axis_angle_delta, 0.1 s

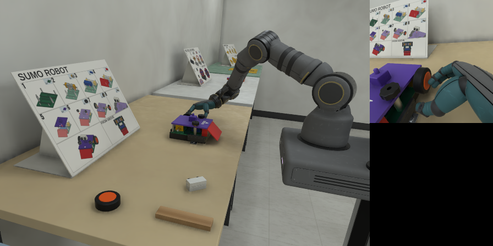R 505 -157 44, 2 80 -59, 100 -3 0, 41, tips 12 13 104, 15 65 104, 4 67 105. Base. Camera 262 868 378, 26 -91 -32, -96 -29 5

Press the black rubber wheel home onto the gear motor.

position: 0.1 2.1 -0.2; rotation: 0.24 0.03 0.97 1.4; gripper: 4.2; thumb: 0.0 0.0 0.0; index: 0.3 0.2 0.1; middle: 0.0 0.0 0.0
base: 0.0 0.0 0.0
